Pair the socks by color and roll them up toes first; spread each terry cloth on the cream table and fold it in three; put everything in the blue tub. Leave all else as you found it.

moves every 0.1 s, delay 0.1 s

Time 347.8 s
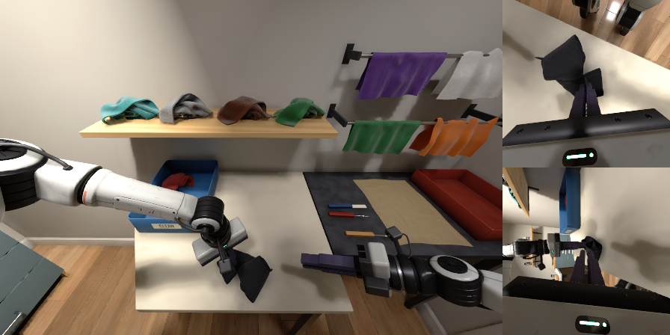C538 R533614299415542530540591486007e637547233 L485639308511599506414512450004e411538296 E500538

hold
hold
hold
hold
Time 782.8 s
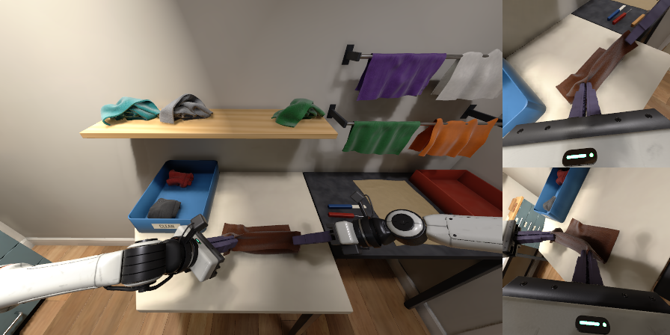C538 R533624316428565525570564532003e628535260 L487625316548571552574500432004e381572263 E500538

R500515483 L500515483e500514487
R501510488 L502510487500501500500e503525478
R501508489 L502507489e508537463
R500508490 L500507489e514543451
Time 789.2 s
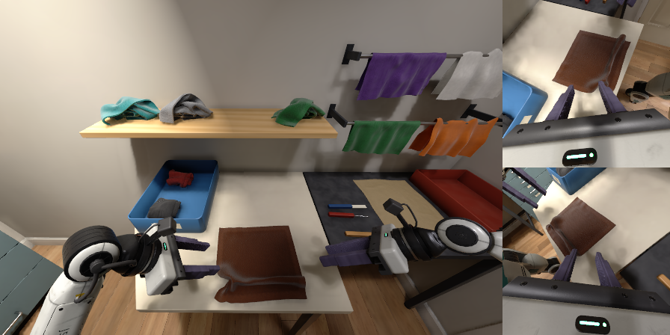C538 R551620305435574519561535571057e636541237 L473619303549581531552501415068e413612231 E500538

R491503497503488492500 L504504497498509506500e482488522
R491504498503488492500 L505505498498508505500e484488522
R491505498503488491500 L505506498498508505500e486488522
R491505497503488491500 L504506498498509506500e487488521
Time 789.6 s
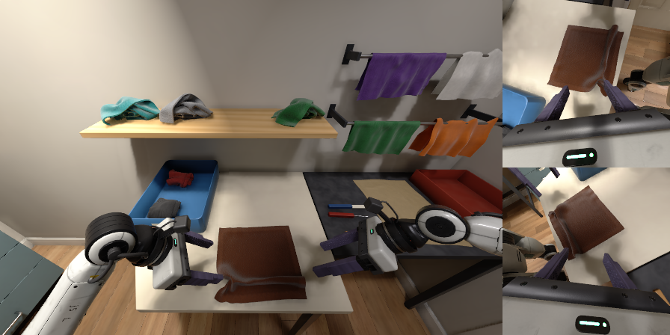C538 R547622304442581511551525582086e634539246 L475621302545586522540503408086e405606241 E500538

R491506497503488492500 L504506498499509506500e490487521
R491506497503489492500 L504507498499509506500e492488520
R491506498503489492500 L504508498498508505500e498491518
R490507498503488492500 L504507498498508505500e500491518
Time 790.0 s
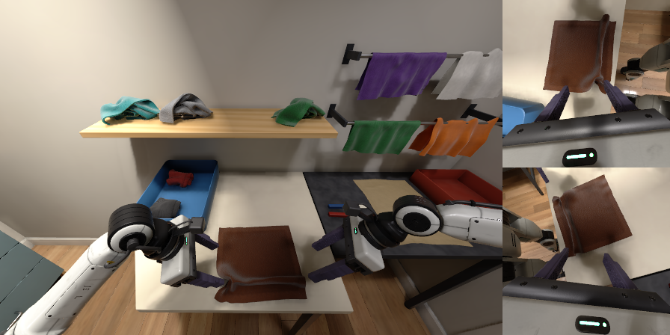C538 R543624302452588505538515591086e631537256 L477624301539591515527504404086e401601250 E500538

R490507498503488491500 L505507498498509506500e500490519
R489508498503488491500e484500525 L504509498498509506500e503491517
R486509498503488492500e482501526 L505510497498508506500e503492516
R486512497503489492500 L505512497498508506500e502491516
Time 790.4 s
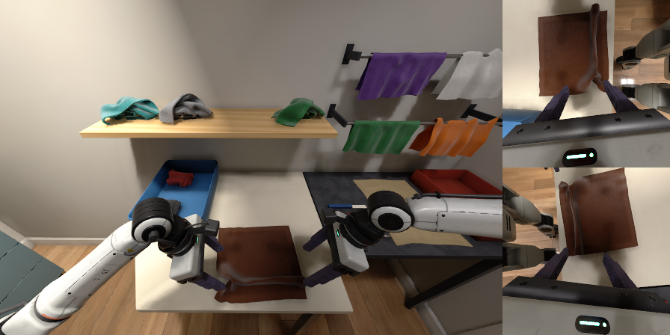C538 R538627301464593502521507597086e624536267 L479628300532594507514503401086e401597258 E500538

R488514498503489492500 L504514498498508505500e504495513
R492518499503490493500 L502517499498507504500
R496520499502492495500 L501519499499506504500
R499519499501496497500 L501519499
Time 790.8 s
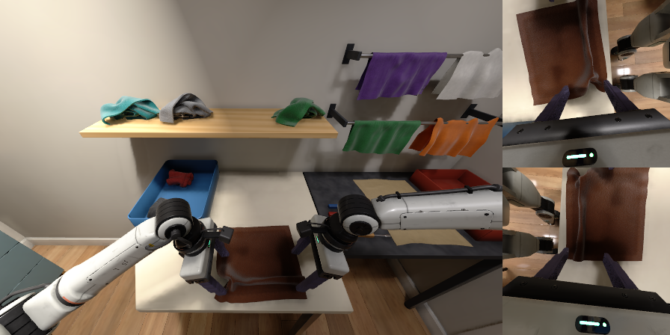C538 R533634301475597501505501600086e615537278 L480634299525597501502500400086e403595264 E500538

R500516500 L501516499
R500510500 L499510500500500500500
hold
L500500500
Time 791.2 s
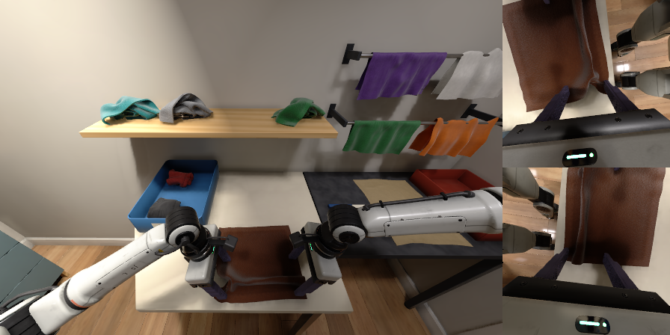C538 R533640301477597501501500600086e612540281 L481641299523597500499500400086e403596262 E500538

hold
hold
R500501500 L500502500
R500503500 L500504500
R500503500 L500504500
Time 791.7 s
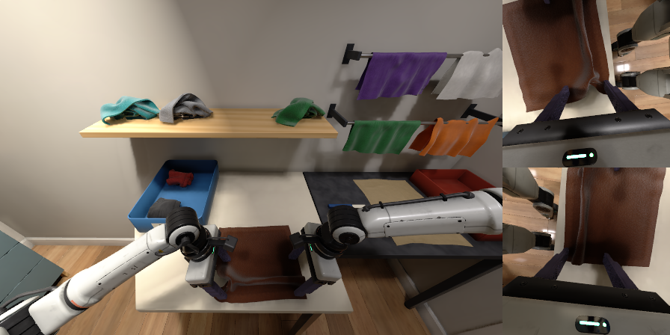C538 R533641301477597501502500600086e612540281 L481641299523597500499500400086e403596262 E500538

R500503500 L500504500
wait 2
R500501500500500500539 L500503500500500500540
R500502502 L500503502500500500540
R500502505 L500503505500500500540
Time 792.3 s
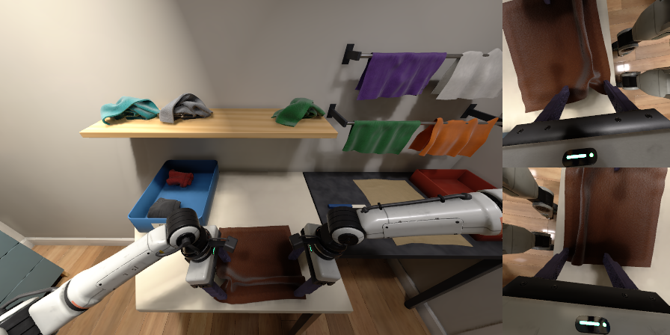C538 R533642301477597501502500600086e612541282 L481642299523597500499500400086e403596262 E500538

R500502509 L500503509500500500540
R501503510 L500504511500500500527
R501503510 L500504512
R501503512 L500504513
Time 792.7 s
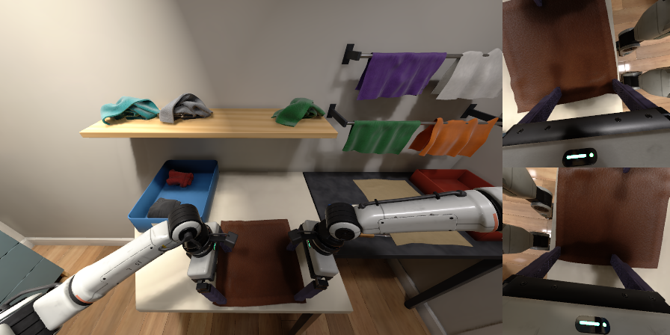C538 R532642304477597500501500600125e611541282 L481642302523597500499500400128e404595264 E500538

R501503513500499500500 L500504514
R501503513 L499504514
R500503512 L499504513
R500504511 L499504512
